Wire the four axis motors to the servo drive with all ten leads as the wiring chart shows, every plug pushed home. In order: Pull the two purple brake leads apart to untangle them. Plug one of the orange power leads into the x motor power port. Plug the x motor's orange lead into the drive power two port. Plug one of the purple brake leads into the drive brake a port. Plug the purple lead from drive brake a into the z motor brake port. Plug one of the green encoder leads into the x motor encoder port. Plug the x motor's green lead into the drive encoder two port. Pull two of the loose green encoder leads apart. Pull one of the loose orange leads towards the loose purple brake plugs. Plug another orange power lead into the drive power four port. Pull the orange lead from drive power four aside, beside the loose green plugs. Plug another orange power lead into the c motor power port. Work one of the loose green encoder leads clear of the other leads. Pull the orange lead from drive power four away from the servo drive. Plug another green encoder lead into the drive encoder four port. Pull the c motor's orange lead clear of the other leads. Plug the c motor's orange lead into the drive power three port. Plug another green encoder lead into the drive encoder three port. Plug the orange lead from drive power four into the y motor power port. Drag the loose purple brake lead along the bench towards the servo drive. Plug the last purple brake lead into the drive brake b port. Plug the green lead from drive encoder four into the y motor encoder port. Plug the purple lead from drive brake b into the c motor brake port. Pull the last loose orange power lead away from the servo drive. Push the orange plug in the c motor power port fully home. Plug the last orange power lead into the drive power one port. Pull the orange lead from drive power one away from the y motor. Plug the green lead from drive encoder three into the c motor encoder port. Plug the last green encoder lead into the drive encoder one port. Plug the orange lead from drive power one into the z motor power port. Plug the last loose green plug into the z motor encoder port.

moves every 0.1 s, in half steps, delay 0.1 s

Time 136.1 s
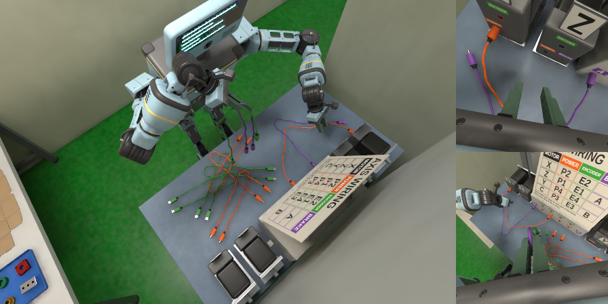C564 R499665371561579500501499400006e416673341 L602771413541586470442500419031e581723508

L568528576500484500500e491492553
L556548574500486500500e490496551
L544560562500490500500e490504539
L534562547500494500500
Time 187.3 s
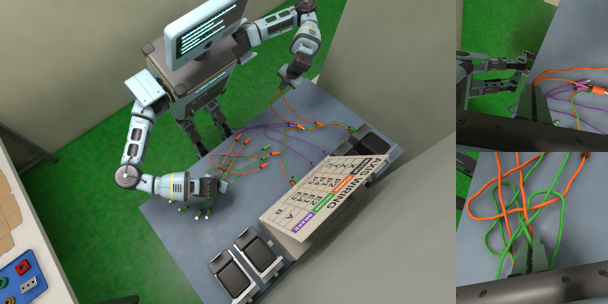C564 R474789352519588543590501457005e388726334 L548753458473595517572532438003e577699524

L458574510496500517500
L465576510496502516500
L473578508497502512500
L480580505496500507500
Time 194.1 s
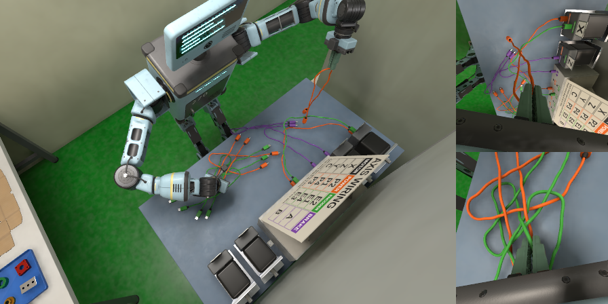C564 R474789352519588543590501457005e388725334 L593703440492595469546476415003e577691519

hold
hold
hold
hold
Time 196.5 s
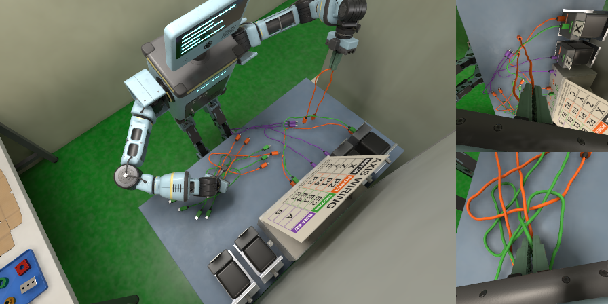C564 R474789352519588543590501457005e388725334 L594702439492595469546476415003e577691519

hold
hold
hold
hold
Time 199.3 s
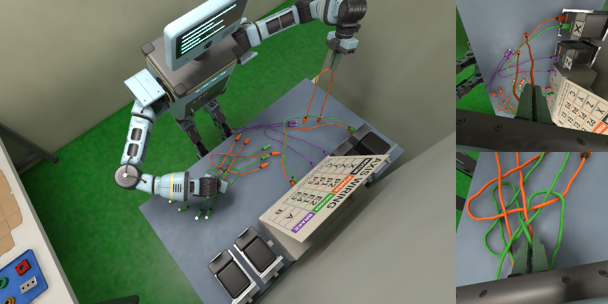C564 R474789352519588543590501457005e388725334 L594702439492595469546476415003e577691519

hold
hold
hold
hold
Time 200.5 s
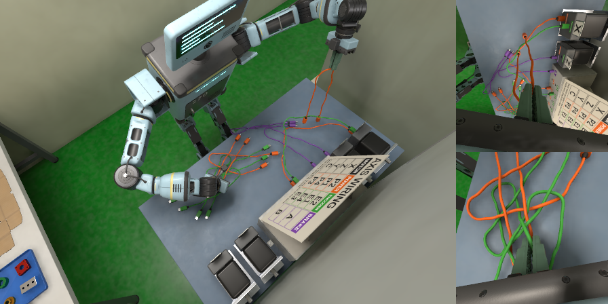C564 R474789352519588543590501457005e388725334 L594702439492595469546476415003e577691519

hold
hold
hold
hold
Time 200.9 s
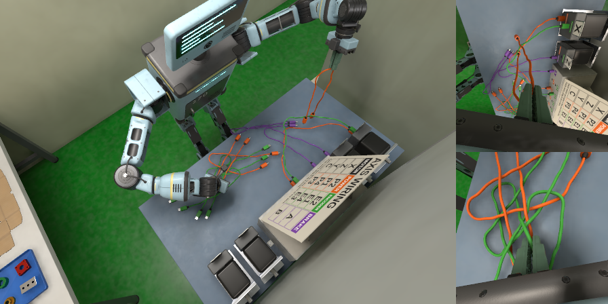C564 R474789352519588543590501457005e388725334 L594702439492595469546476415003e577691519

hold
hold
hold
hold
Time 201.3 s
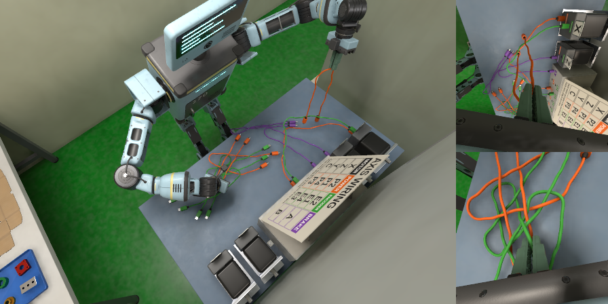C564 R474789352519588543590501457005e388725334 L594702439492595469546476415003e577691519

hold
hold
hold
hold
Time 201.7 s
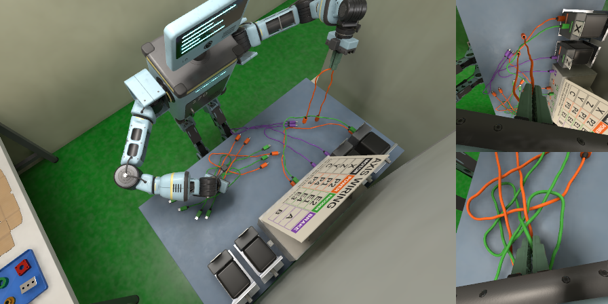C564 R474789352519588543590501457005e388725334 L594702439492595469546476415003e577691519

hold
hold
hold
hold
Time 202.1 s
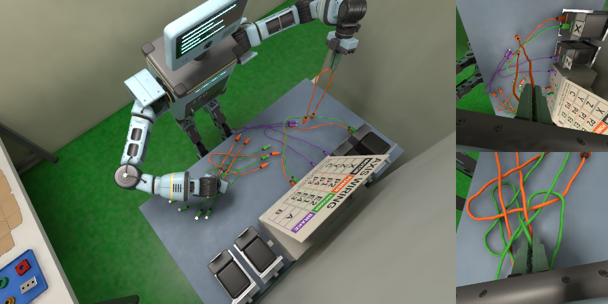C564 R474789352519588543590501457005e388725334 L594702439492595469546476415003e577691519

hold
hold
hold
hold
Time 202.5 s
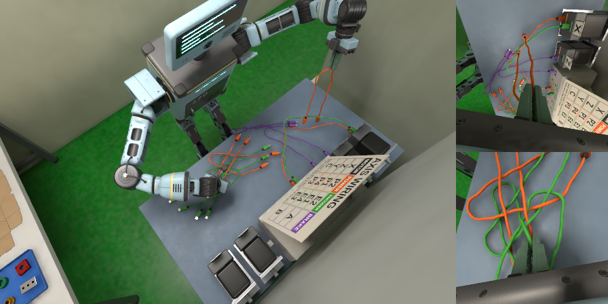C564 R474789352519588543590501457005e388725334 L594702439492595469546476415003e577691519

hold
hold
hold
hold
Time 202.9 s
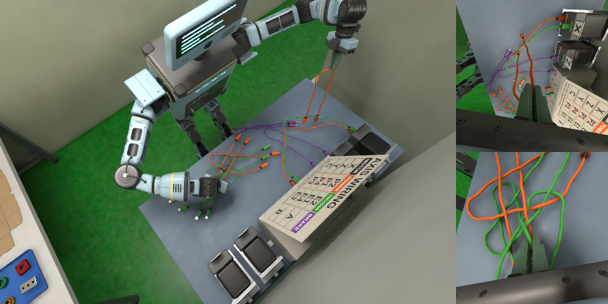C564 R474789352519588543590501457005e388725334 L594702439492595469546476415003e577691519

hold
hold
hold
L500496500498492501500
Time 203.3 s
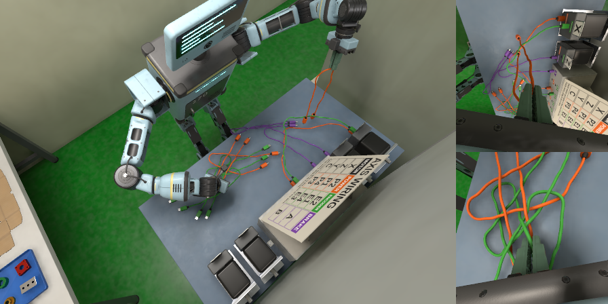C564 R474789352519588543590501457005e388725334 L594702439492595469546476415003e577691519

L500492500497482505500
L499486498494470509500
L499482496491458510500
L499478496491452512500
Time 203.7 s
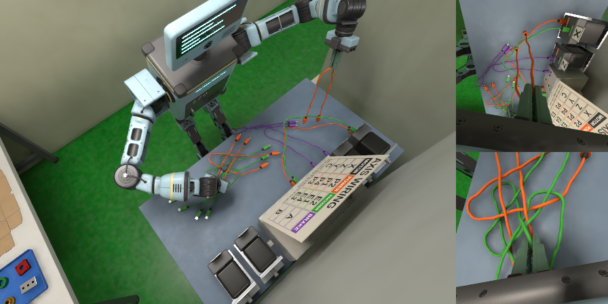C564 R474789352519588543590501457005e388725334 L594700439494593464562475425003e577691520

L499476496489450512500
L499478496487450509500
L500480498488454507500
L500484498490466506500
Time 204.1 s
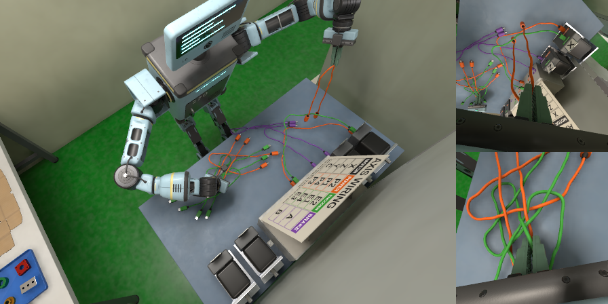C564 R474789352519588543590501457005e388725334 L594695438503589455588476459003e576691523

L500490498493478504500e496494507
L500494498
hold
L500500500500500500500
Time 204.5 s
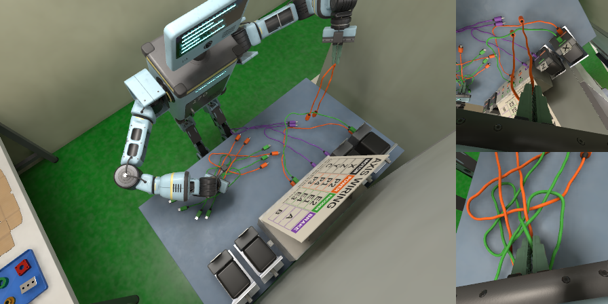C564 R474789352519588543590501457005e388725334 L594694438506588453592477469003e575691524

hold
hold
hold
hold
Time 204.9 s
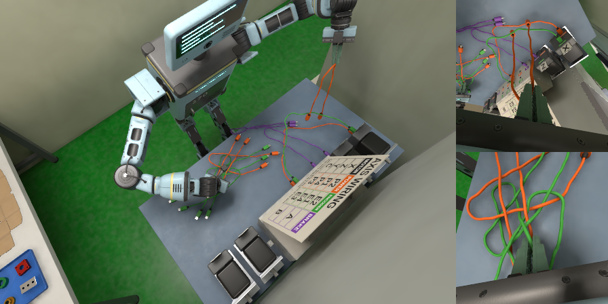C564 R474789352519588543590501457005e388725334 L594694438506588453592477469003e575691524

hold
hold
hold
hold
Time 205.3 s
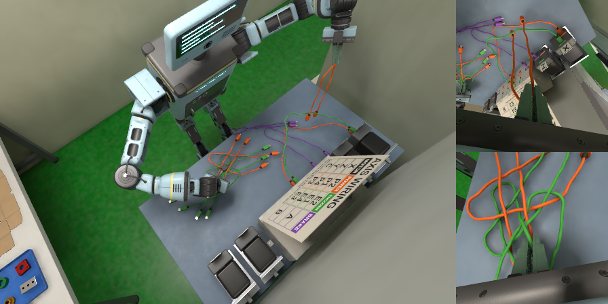C564 R474789352519588543590501457005e388725334 L594694438506588453592477469003e575691524

hold
hold
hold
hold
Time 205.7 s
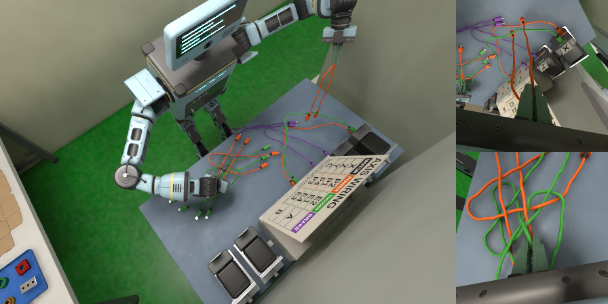C564 R474789352519588543590501457005e388725334 L594694438506588453592477469003e575691524

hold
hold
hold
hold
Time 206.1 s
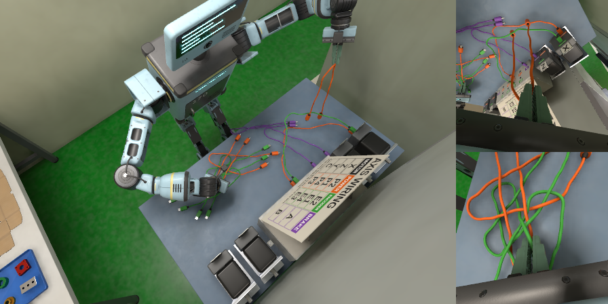C564 R474789352519588543590501457005e388725334 L594694438506588453592477469003e575691524

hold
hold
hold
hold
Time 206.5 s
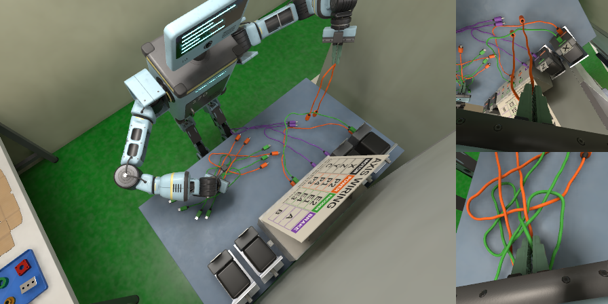C564 R474789352519588543590501457005e388725334 L594694438506588453592477469003e575691524

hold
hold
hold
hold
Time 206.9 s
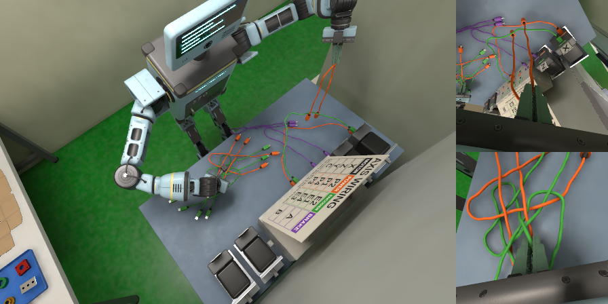C564 R474789352519588543590501457005e388725334 L594694438506588453592477469003e575691524

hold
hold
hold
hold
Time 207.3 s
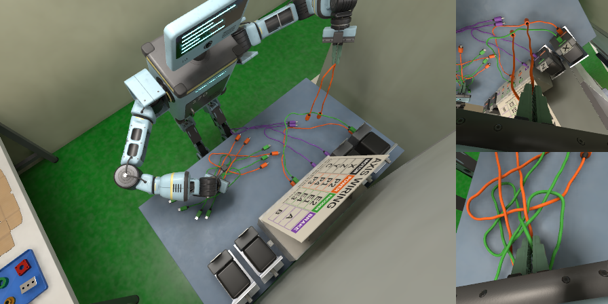C564 R474789352519588543590501457005e388725334 L594694438506588453592477469003e575691524

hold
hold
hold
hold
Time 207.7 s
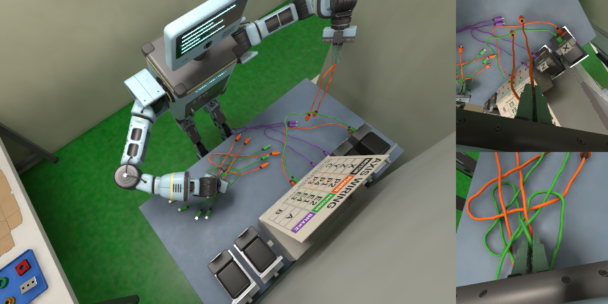C564 R474789352519588543590501457005e388725334 L594694438506588453592477469003e575691524

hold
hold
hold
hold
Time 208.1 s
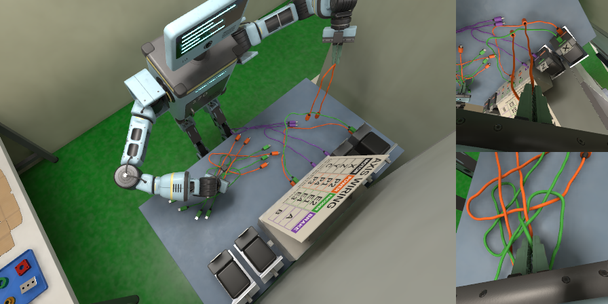C564 R474789352519588543590501457005e388725334 L594694438506588453592477469003e575691524

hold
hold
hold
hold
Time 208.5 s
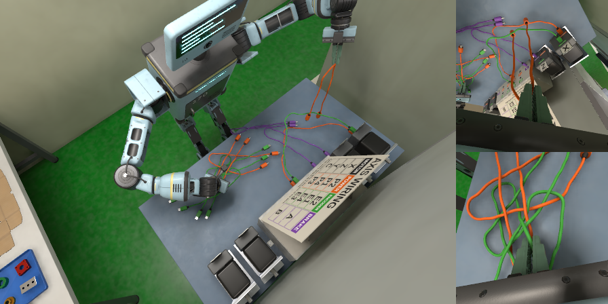C564 R474789352519588543590501457005e388725334 L594694438506588453592477469003e575691524

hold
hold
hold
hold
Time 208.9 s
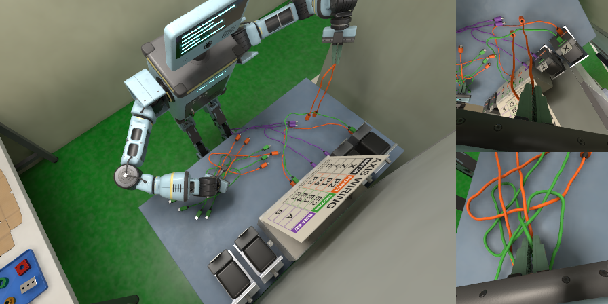C564 R474789352519588543590501457005e388725334 L594694438506588453592477469003e575691524

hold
L500492502497498497500
L500484502491498494500
L499472504484500488500
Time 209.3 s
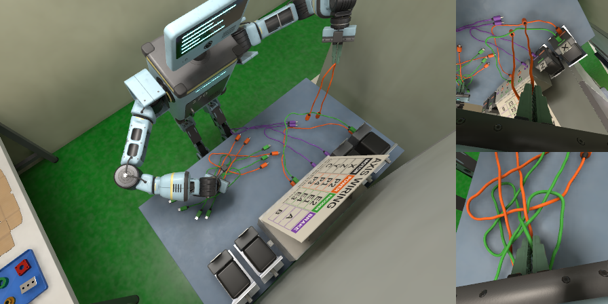C564 R474789352519588543590501457005e388725334 L594693438508587451592475470003e575691525

L500460508479498485500
L500454510475498484500
L500452508475496484500
L500454508475496484500
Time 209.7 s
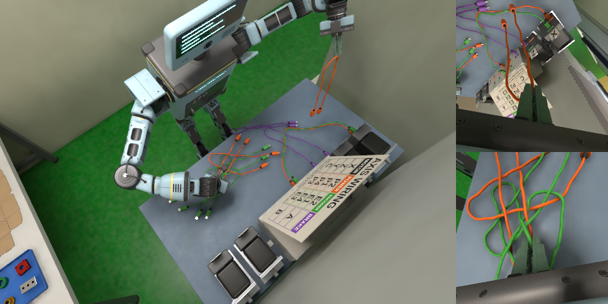C564 R474789353519588543590501457005e388725334 L594683439520575437588458478003e573693531

L500456508477496484500
L501468506482496489500
L499478504487498495500
L500490502
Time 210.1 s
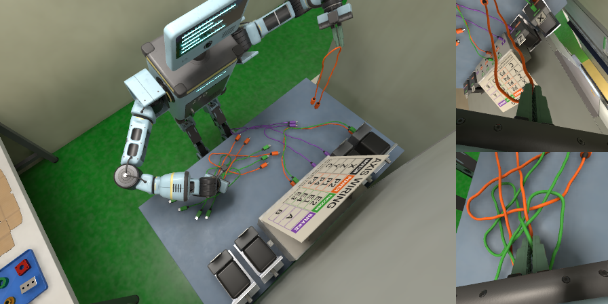C564 R474789352519588543590501457005e388725334 L594676441527564428585449486003e572695534

L500496500
hold
hold
hold
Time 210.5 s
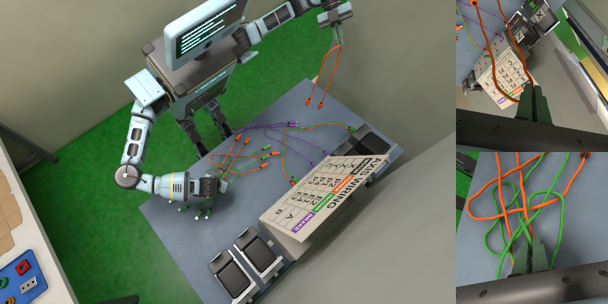C564 R474789352519588543590501457005e388725334 L594675441527563427584448487003e572695535

L500500500500500498500
hold
hold
hold
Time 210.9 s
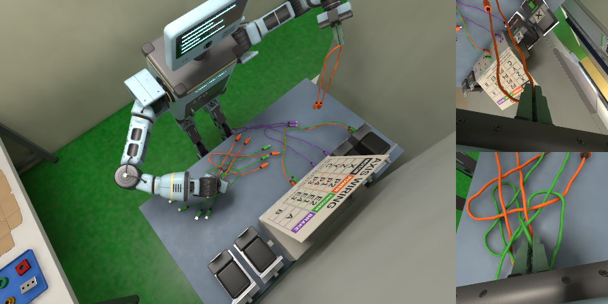C564 R474789352519588543590501457005e388725334 L594675441528563427584447487003e572695535

hold
hold
hold
hold
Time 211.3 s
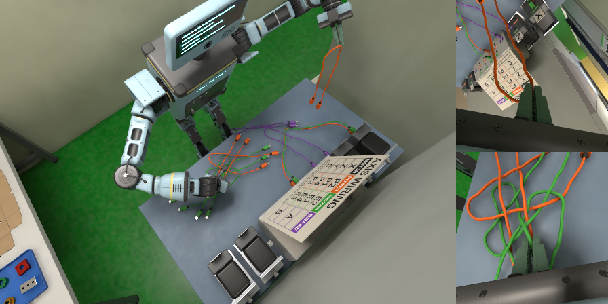C564 R474789352519588543590501457005e388725334 L594675441528563427584448486003e572695535

hold
hold
hold
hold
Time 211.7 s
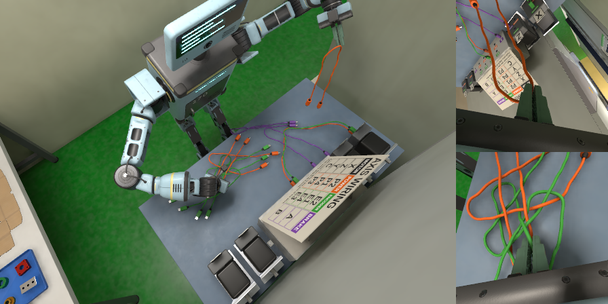C564 R474789352519588543590501457005e388725334 L594675441528563427584448486003e572695535

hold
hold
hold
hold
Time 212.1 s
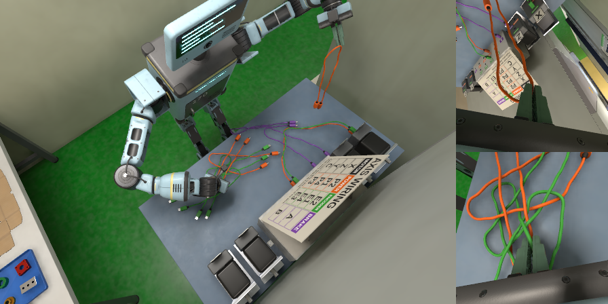C564 R474789352519588543590501457005e388725334 L594675441528563427584448486003e572695535

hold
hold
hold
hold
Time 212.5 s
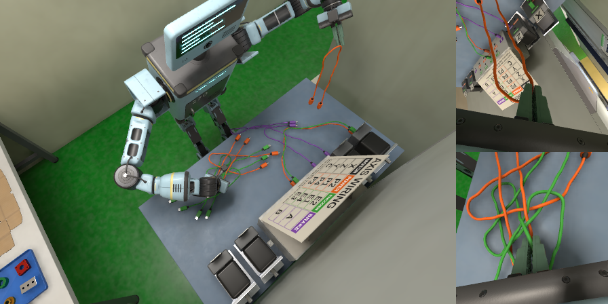C564 R474789352519588543590501457005e388725334 L594675441528563427584448486003e572695535

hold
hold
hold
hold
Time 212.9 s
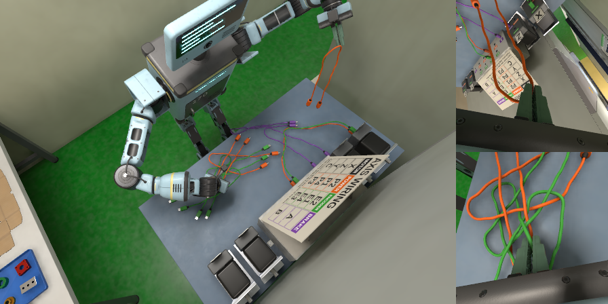C564 R474789352519588543590501457005e388725334 L594675441528563427584448486003e572695535

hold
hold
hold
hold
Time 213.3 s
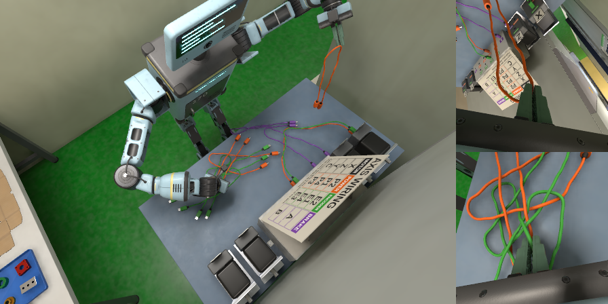C564 R474789352519588543590501457005e388725334 L594675441528563427584448487003e572695535

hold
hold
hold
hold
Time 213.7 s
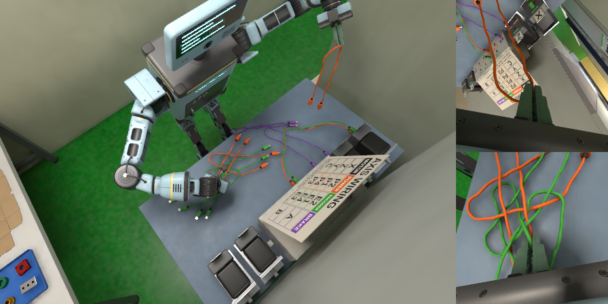C564 R474789352519588543590501457005e388725334 L594675441528563427584448487003e572695535

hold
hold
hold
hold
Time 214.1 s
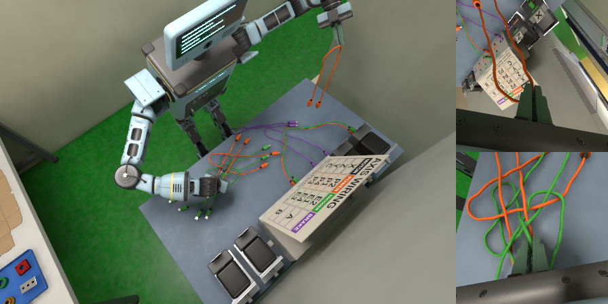C564 R474789352519588543590501457005e388725334 L594675441528563427584448486003e572695535

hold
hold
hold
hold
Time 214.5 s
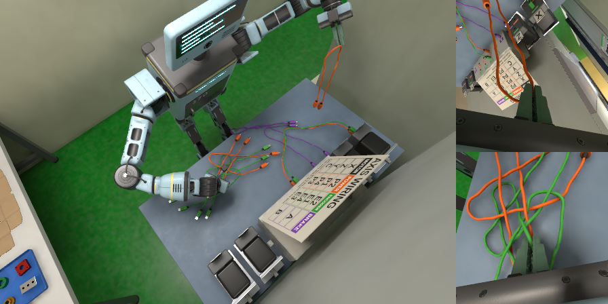C564 R474789352519588543590501457005e388725334 L594675441528563427584448487003e572695535

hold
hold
L499506494504504501500
L501512486510510502500
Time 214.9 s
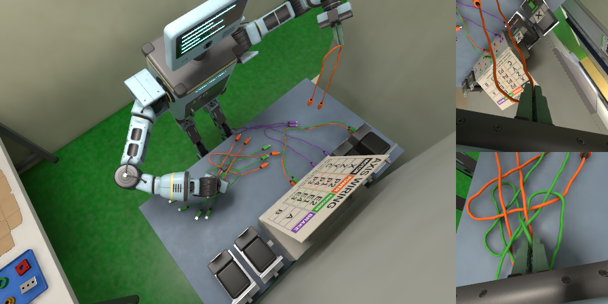C564 R474789353519588543590501457005e388725334 L594676440527564428584448485003e572695535

L504522474516516502500
L506530467522522501500
L508536461527526500500e513474454
L508536459529528501500
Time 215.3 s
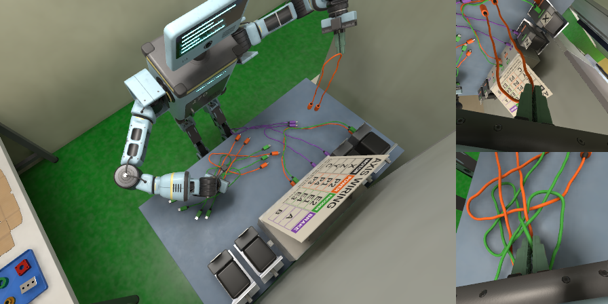C564 R474789352519588543590501457005e388725334 L595682433515575436581453464003e575691526

L506536460529526499500
L508538461529526499500
L510536461527524498500
L509536463525520498500
